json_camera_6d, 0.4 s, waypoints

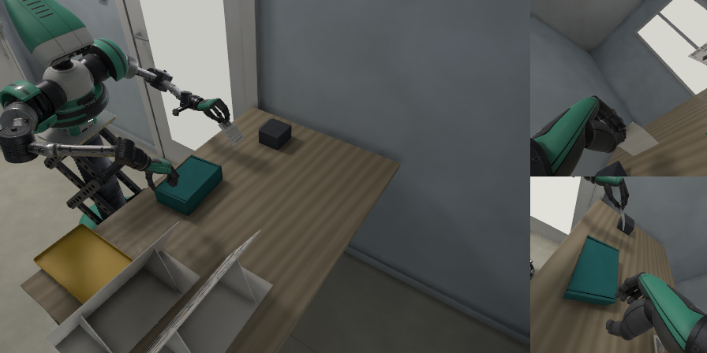R -368 26 1337, -6 76 64, 77 -38 52, 44, tips 15 17 125, 21 76 125, 4 76 126, -12 77 122, -28 78 109. L -175 -233 1592, 69 72 7, -48 38 79, 0, tips 15 -41 124, 21 -51 125, 4 -53 125, -13 -49 120, -27 -50 109. Base. Camera 1931, -1 -73 -69
{"right": {"position": [-0.368, 0.026, 1.337], "rotation": [-0.637, -0.523, 0.567, 0.769, -0.378, 0.515], "gripper": 0.044, "thumb": [0.015, 0.017, 0.125], "index": [0.021, 0.076, 0.125], "middle": [0.004, 0.076, 0.126], "ring": [-0.012, 0.077, 0.122], "little": [-0.028, 0.078, 0.109]}, "left": {"position": [-0.175, -0.233, 1.592], "rotation": [-0.540, 0.580, -0.610, -0.479, 0.384, 0.789], "gripper": 0.000, "thumb": [0.015, -0.041, 0.124], "index": [0.021, -0.051, 0.125], "middle": [0.004, -0.053, 0.125], "ring": [-0.013, -0.049, 0.120], "little": [-0.027, -0.050, 0.109]}, "base": [0.000, 0.000, 0.000]}

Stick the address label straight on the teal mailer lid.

{"right": {"position": [-0.357, 0.024, 1.348], "rotation": [-0.712, -0.472, 0.520, 0.696, -0.374, 0.613], "gripper": 0.043, "thumb": [0.015, 0.017, 0.125], "index": [0.021, 0.076, 0.126], "middle": [0.004, 0.075, 0.126], "ring": [-0.012, 0.076, 0.122], "little": [-0.028, 0.077, 0.109]}, "left": {"position": [-0.266, -0.149, 1.504], "rotation": [-0.524, 0.587, -0.617, -0.484, 0.391, 0.783], "gripper": 0.000, "thumb": [0.016, -0.051, 0.120], "index": [0.020, -0.043, 0.121], "middle": [0.004, -0.049, 0.123], "ring": [-0.012, -0.048, 0.120], "little": [-0.027, -0.051, 0.109]}, "base": [0.000, 0.000, 0.000]}
